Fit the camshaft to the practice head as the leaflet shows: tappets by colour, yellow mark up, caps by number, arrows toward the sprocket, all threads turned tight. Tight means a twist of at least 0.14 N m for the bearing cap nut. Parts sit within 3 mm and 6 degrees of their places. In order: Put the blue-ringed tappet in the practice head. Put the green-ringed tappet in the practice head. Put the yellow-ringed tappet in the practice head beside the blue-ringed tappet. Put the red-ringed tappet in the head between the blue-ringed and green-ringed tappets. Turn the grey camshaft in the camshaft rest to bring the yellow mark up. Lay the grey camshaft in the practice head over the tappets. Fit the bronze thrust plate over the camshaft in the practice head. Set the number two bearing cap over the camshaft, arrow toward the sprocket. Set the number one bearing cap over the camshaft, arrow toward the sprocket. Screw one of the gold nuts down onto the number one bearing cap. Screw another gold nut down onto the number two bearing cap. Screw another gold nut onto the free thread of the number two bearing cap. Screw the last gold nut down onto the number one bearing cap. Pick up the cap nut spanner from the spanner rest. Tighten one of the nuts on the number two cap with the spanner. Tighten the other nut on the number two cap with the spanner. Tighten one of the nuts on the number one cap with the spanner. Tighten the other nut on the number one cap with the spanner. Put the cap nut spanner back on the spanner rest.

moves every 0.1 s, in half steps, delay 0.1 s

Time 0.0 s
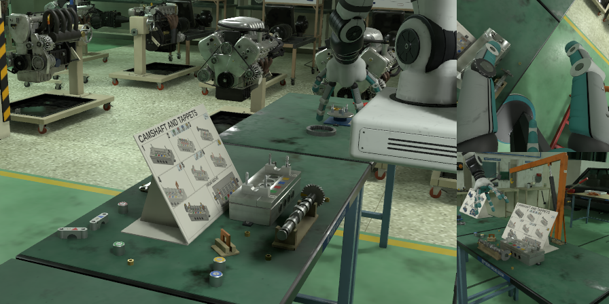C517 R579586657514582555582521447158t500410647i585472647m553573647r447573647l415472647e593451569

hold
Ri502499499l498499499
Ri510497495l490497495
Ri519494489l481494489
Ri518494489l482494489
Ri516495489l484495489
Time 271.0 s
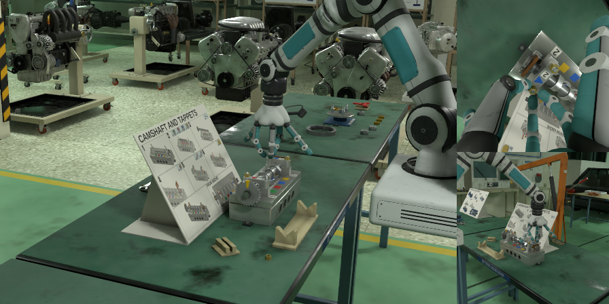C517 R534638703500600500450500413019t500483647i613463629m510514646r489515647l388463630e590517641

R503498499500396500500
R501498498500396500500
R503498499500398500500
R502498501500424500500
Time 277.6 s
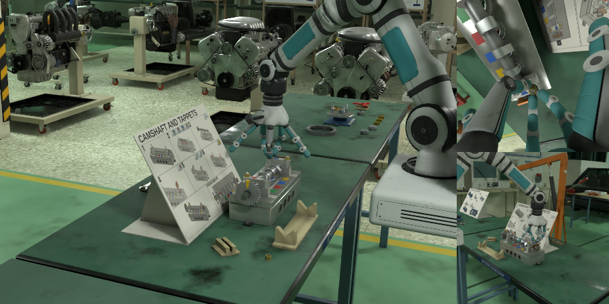C517 R534638703500600500504500600019t500483647i612464629m510514647r490514647l389464630e590517641

R503498499500396500500
R501498498500396500500i501500500
R500498500500396500500l499500500
R500498500500396500500
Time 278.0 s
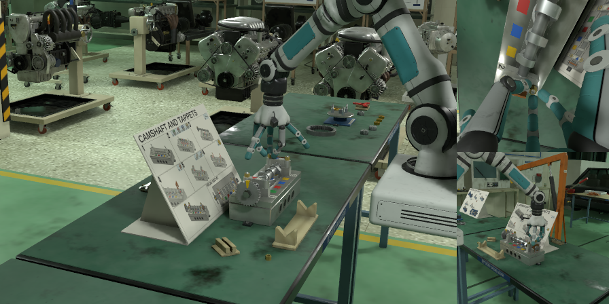C517 R534638702500600500433500575019t500483647i613463629m510514647r490514647l388463629e590517641

R503498499500398500500
R503498499500398500500
R503498499500396500500
R503498499500396500500
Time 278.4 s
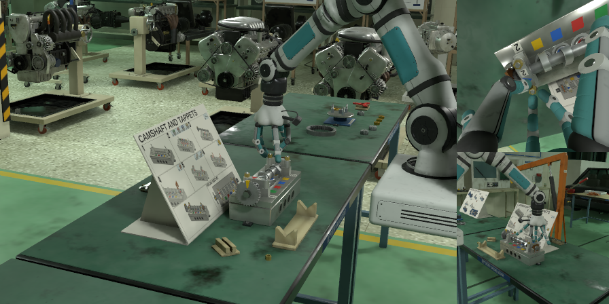C517 R534638703500600500400500508019t500483647i613463629m510514647r490514647l387463629e590517641

R503498499500396500500
R503498499502396501500
R500498500502406501500
R500498500500444500500
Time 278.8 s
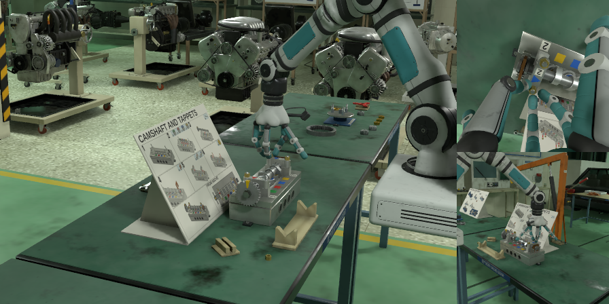C517 R534638703500600500423500436019t500483647i613463629m510514647r490514647l387464629e590517641

R502498501500480500500
R503500499
hold
hold
Rt500501500
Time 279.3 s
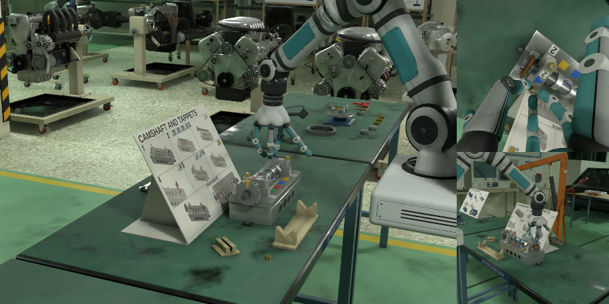C517 R534638703500600500435500424019t500483647i613463629m510514647r490514647l387464629e590517641

R503498499500502500500t500505500m497497500r502497500
Rt500506500m497496500r503496500
R502496501500502500500t500506500m497496500r503496500
R500496500500504500500t500501500m497495500
R501498498500514500500t500503498m498498499r501498499
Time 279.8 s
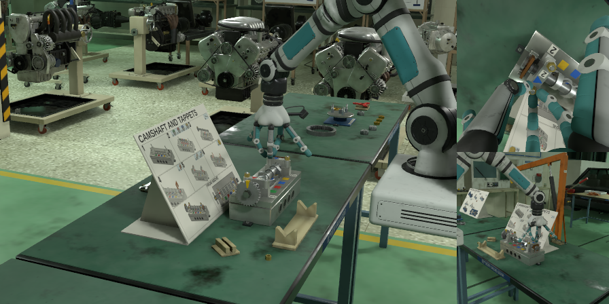C517 R534638703500600500434500425012t500487648i613463629m508511647r492512647l387464629e590517641

R503500499500528500500t500507495i499500501m496496496r503495496l502500501
R502498501500558500500t500510495i495502505m495495496r504494496l505501505
R502498501500588500500i493502506m495495496l506502505
R503498499500602500500t500509495i493502506r504493496l506502505
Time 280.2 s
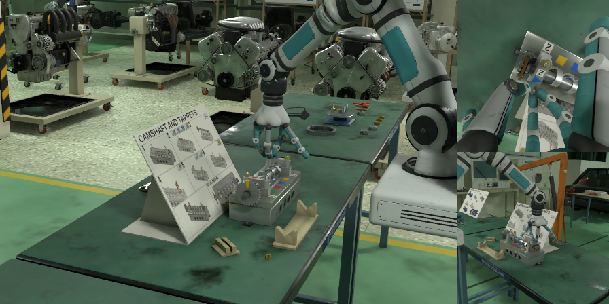C517 R534638703500600500418500443010t500488647i611464631m508510647r492512647l389464631e590517641

R501498498500604500500t500510494i494502505m494493494r505492495l506502505
R500498500500604500500t500510494i494502505m493493494l506502505
R502496501500606500500r505491495l506502504
R502496501500606500500m494494495l506502504
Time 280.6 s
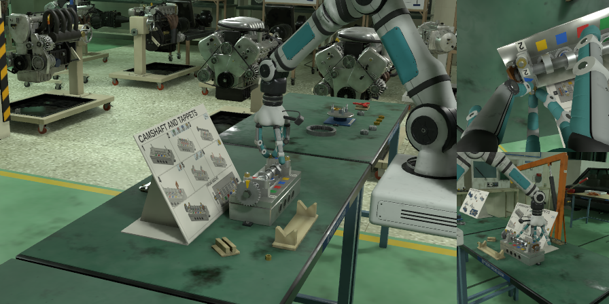C517 R534638702500600500401500515010t500488647i604466637m508510646r492511647l396466637e590517641

R502496501502604501500i498501501l506502504
R503496499502604501500l506502504
R503496499499604502500
R502498501499604502500i496501502
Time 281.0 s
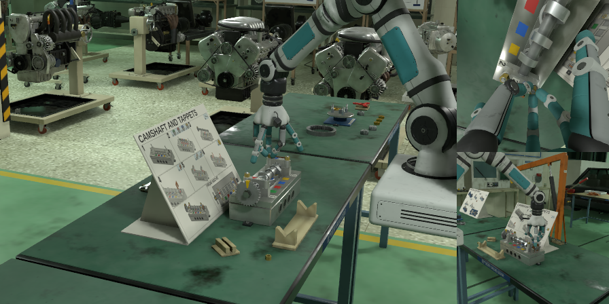C517 R534638702500600500441500580010t500488647i599468640m508510646r492511647l403469642e590517640

R502498501500606500500i495501503m493494495
R503496499500606500500i494502503
R503496499500604500500
R503496499500604500500i496501502m493494496
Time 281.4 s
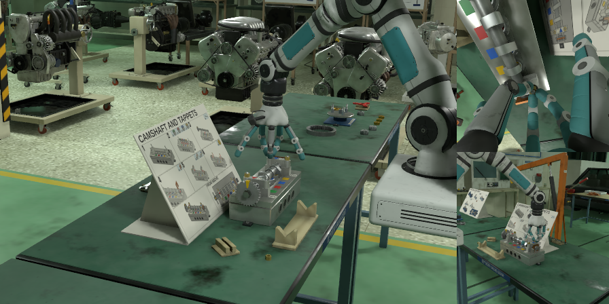C517 R534638703500600500514500599010t500488647i595469642m508510646r492511647l406469643e590517641

R503496499500604500500i496501502
R503498499500604500500
R502498501500606500500m490494494
R502498501502606501500
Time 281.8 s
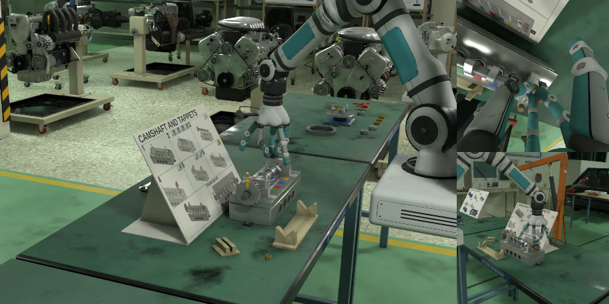C517 R534638702500600500579500561009t500488647i590471645m509510647r494510646l406469643e590517641

R501498503502604501500m492493494r502493496
R503500499500604500500
R503502499499606502500t500508496m495495497
R501504496500600500500t500501500i503499499m499499500r502497498l498499499
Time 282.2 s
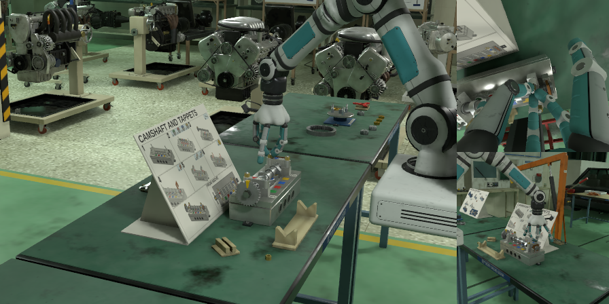C517 R534637703500600500599500488003t500493644i590471645m505507644r493510646l406469643e590517640

R503506497500566500500t500502499i505498497m498499499r502499499l497499498
Rm497499499r502498499l497499498
R503506499498504499500t500504498m497498498r502497498l497499498
Ri500501500m496498498r502496498l500500499
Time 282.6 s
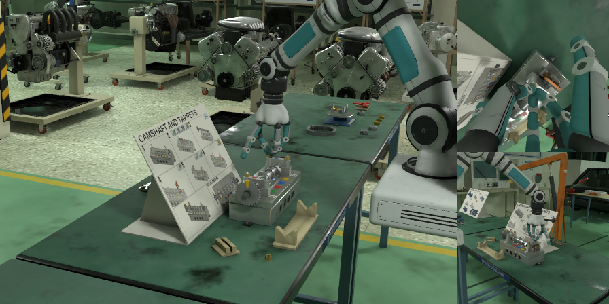C517 R534637703500600501582501442001t500493644i593469643m507506644r495508645l404469642e590517640

Rt500505497i498501501m496497497r503495497l501501501
R502498501500500500500i496501502l503501502
Ri496501502l504501502
Rl502501501
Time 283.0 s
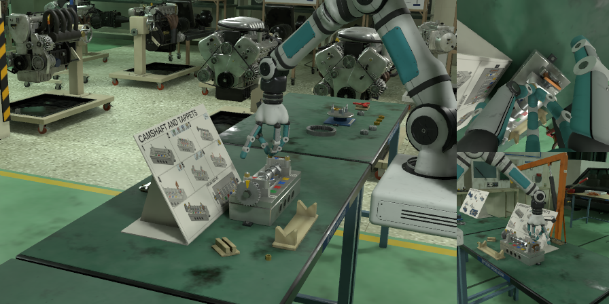C517 R534637703500600500581500442001t500494644i593470643m507506644r494508645l404469642e590517640

Rl501500501
R503500499l502501501
R503502499t500502498i503499499m497499498r502497498l500500499
R503506497500498500500t500494501i512496493m501504501r498503500l492497495
Rt500487502i520494487m505509502r495508501l487496492
Rt500486503i518494487m506511502r494509502l486495490
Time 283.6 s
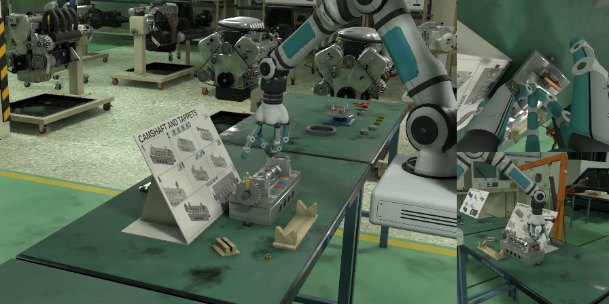C517 R534637703500600500582500442002t500493644i594469643m507507644r494508644l405469643e590517640

R501486498t500486503i512496491m505509502r495507502
R501454496502498501500t500495501m502504501
R502440477503476503500l495499496
R500444453505448508500t500501500i501500499
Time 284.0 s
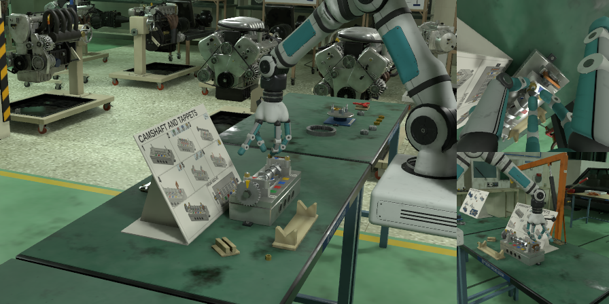C517 R534634703500600500582500443027t500478647i612463630m512517646r488516646l395465636e592515639

R498462435511428510500
R499482427514418509500t500501500l496499496
R500496425516414508500i502499498l496499496
R498500425517412506500
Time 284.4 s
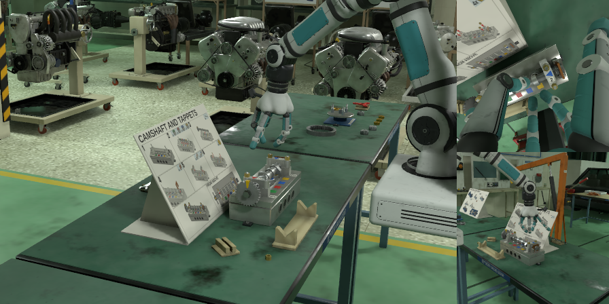C517 R533625690492600506599508488027t500478647i611464631m512517647r487517647l390465632e600508627

R499502423518412504500l496498496
R499502423518412503500
R500502425519412501500
R500502425520414499500
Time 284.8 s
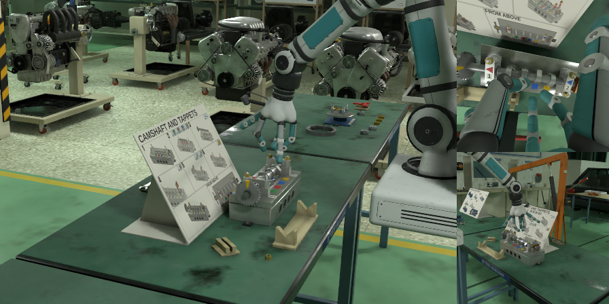C517 R532626674483598511585509552026t500479647i613463629m512517647r487517647l389464631e607504616

R499504423520414497500
R499506423520414497500l499500499
R498508425521414495500
R497510427519414494500
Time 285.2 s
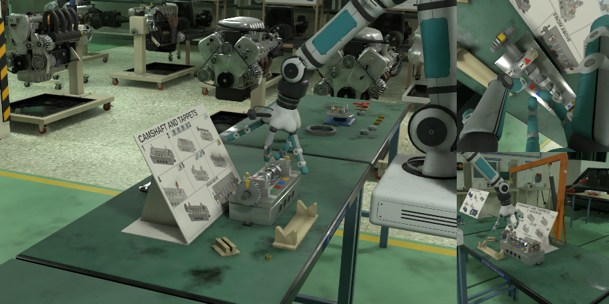C517 R532627657477596514536495593026t500479647i613463629m512517647r487517647l388463630e614502609

R497512427516412491500
R498514425517412489500
R496516424517414489500
R496518426516414487500
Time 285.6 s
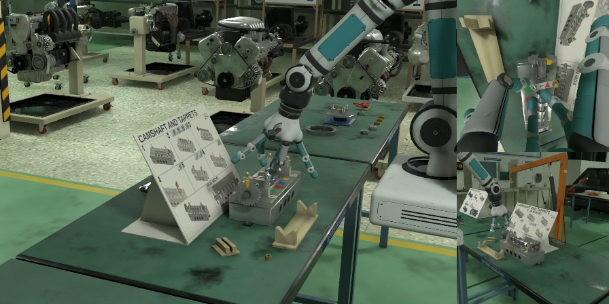C517 R531630641475596512472481594026t500479647i613463629m512517647r487517647l389464631e617501606

R497520427514414486500
R497520427514412486500
R496522426512412485500
R496524426511414483500
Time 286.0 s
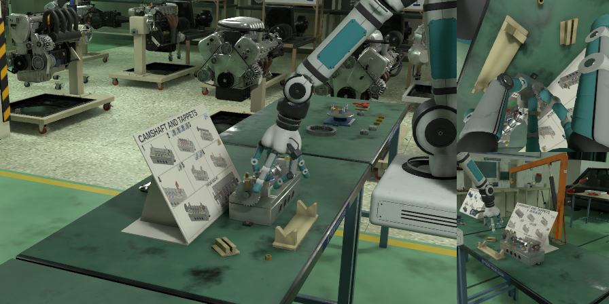C517 R530634625478597508419477555026t500479647i613463629m512517647r487517647l389464631e614501605

R496524426509414482500
R497524427508412484500
R497526427506412485500
R497526427504412484500
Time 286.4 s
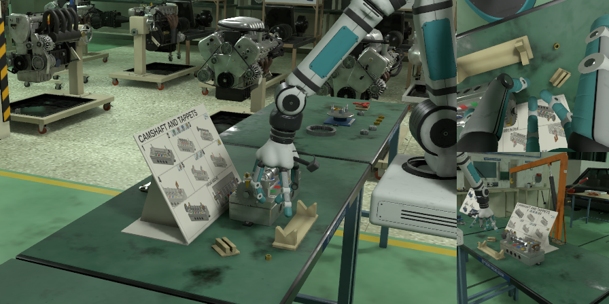C517 R529640608487599505401487493026t500479647i613463629m512517647r487517647l389464631e606503603

R497534428500414483500
R497544433497418484500
R499552451498440489500
R499554474498468495500
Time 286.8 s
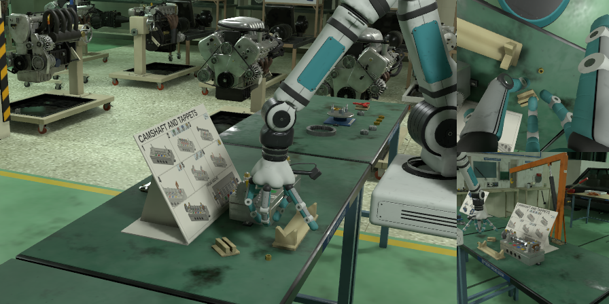C517 R528648593498600501424499435026t500479647i613463629m512517647r487517647l389464631e594506599

R501540492498486499500
hold
hold
hold
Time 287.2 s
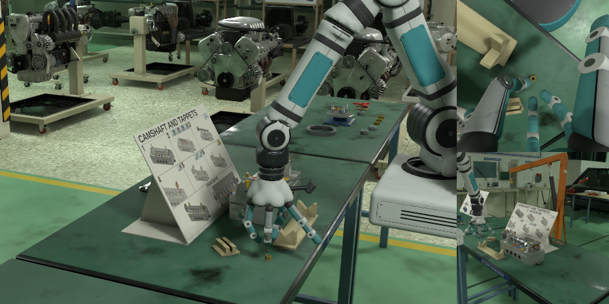C517 R528656589500600500436501423026t500479647i613463629m512517647r487517647l389464631e586510597

R502498501
hold
hold
R504498501
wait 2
R504516501
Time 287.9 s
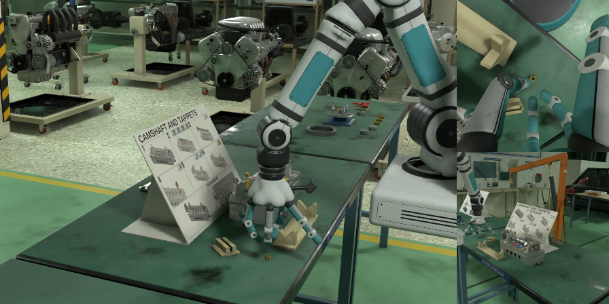C517 R528656589500600500435500424026t500479647i613463629m512517647r487517647l389464631e586510597

R504532501
R504538501
R502536501
R504532501
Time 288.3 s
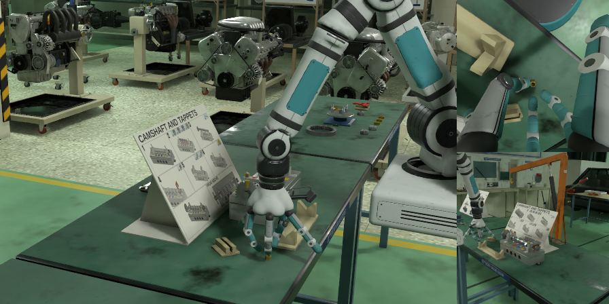C517 R528662589500600500435500424026t500479647i613463629m512517647r487517647l389464631e582512597

R504526501
R502514501
R502504501
hold
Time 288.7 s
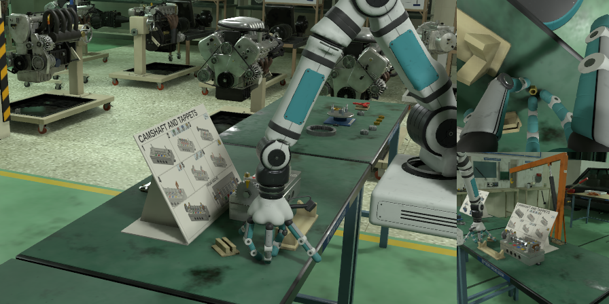C517 R529667589500600500435500424026t500479647i613463629m512517646r487517647l389464631e577515596

hold
Rt500503500m498497500r502497500
Rt500505500m497496500r503496500
Rt500505500
Rt500505500m497496500r503496500
Rt500505500m497496500r503496500
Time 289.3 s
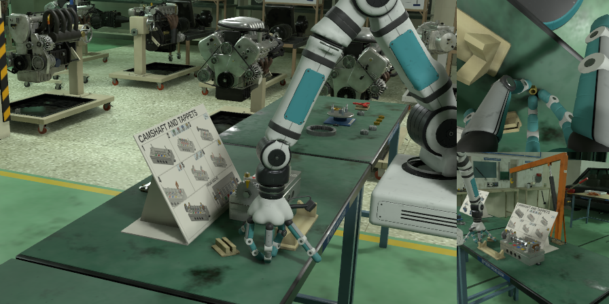C517 R529667589500600500435500424018t500483647i613463629m510514647r490514647l389464631e577515596

Rt500505500m497496500r503496500
Rt500501500m500499500r503496500
Rt500502499m499498499r502498499
Rt500506496i498501502m497495496r503496496l500500499
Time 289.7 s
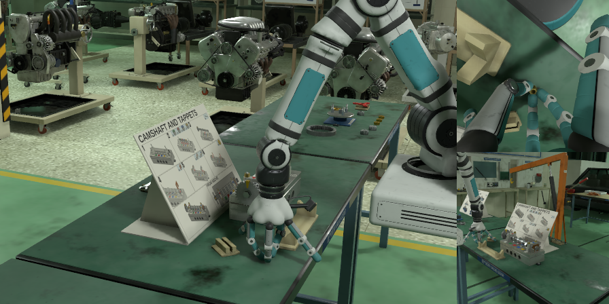C517 R528667589500600500435500424012t500486647i613463629m509511647r492511648l389464631e577515596

Rt500510494i495502505m494493495r505494495l503501503
R504486501i493503506r504494496l506502505
R501462503t500507497i493502506m496495497r503496498l506502505
R503436516500490504500t500506497i494502505l506502505
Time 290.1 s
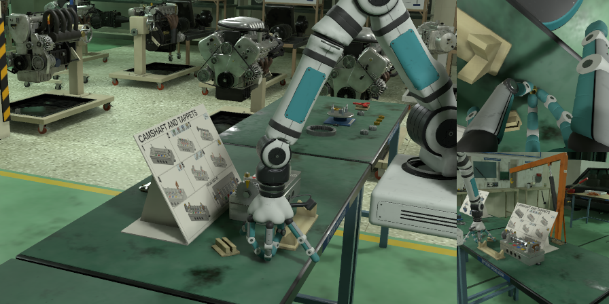C517 R529665589500600500435500424009t500488646i607465634m507511646r492510646l394466635e578514596

R504420536501474513500i494502505m497494497l506502504
R504418557505458521500i494502504r504496497l504501503
R504426576510446525500t500507496i496501503m496493496
R505434585512440524500t500509495m495492495r505495496
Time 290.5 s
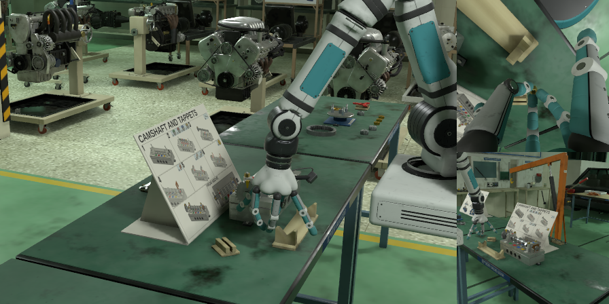C517 R528649598488599501455496411010t500488646i600468640m508511647r493510646l402468641e594506600

R505440585516440519500i497501502m495491495r505494496
R503444584519440513500i499500500
R502450586521440506500
R501454590520438497500i499500500
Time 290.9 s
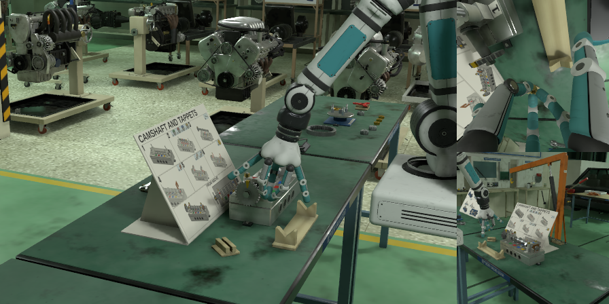C517 R529637616475597503498503400009t500488646i598468641m508511647r493509646l400467640e612502604

R501458590519438490500i496502502
R500464587515438482500i494502503
R500468587511438476500
R498480587504438472500i495502503
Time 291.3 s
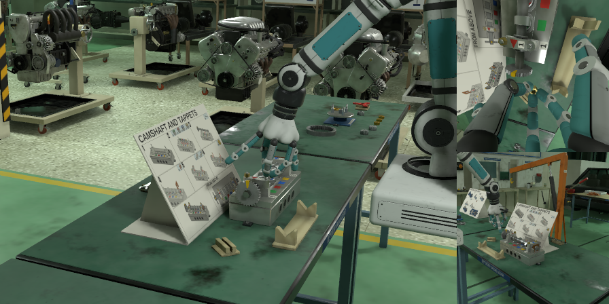C517 R529628635481598504543512411009t500488646i594469643m508511647r493509646l400467640e615501606

R497496588499438468500
R498518568499452474500
R499540536499474487500
R503538510
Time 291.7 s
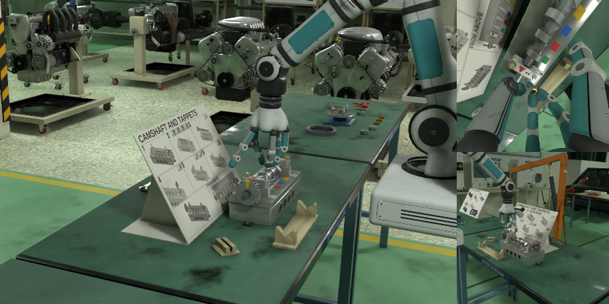C517 R528629651500600500575500434009t500488646i590471645m508511647r493509646l400467640e602504614

Rt500508495m495493495r504496497
Rt500506496m496494496r503498498
R502498501
hold
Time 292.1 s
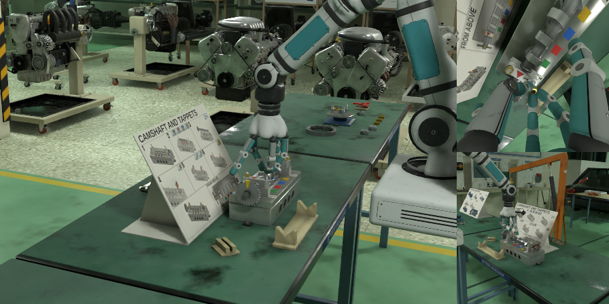C517 R529633651500600500576500435010t500488646i590471645m508511647r493510646l400467640e599506616

R502500501t500506497r503497498
R500502500
R500508500
R502512501500498500500
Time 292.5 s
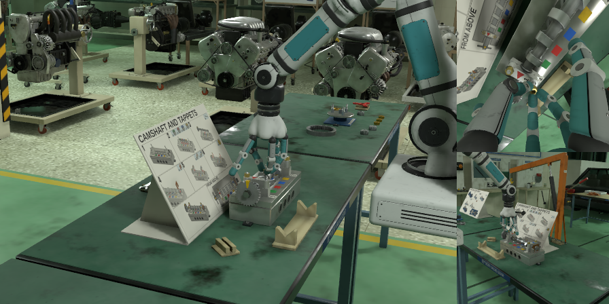C517 R528634651500600500576500435010t500487646i590471645m508511647r493510646l400467640e598506616

R503514499
R503514499
R502510501
R502504501
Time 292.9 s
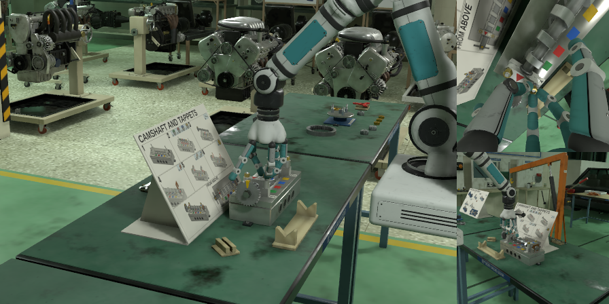C517 R528637651501600500577499436010t500488646i590471645m508511647r493510646l400467640e596507617

Rm496492496
Rt501507496m496491495r504496497
Rt501509495m495490494r505495496
R504500501500508500500
R504500501500520500500r504495497
R505500504500546500500
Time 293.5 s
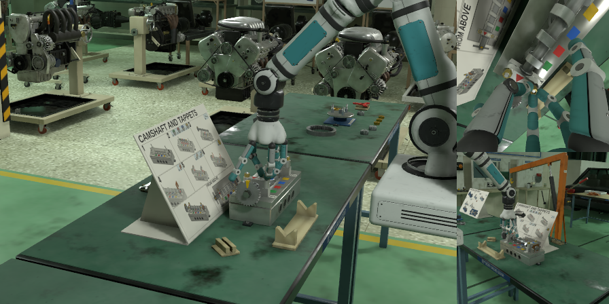C517 R528637651500600500575500434009t500488646i590471645m508511646r493510646l400467640e596507617

R506500502500578500500
R504500501500598500500
R504500501500604500500
R504500501500606500500
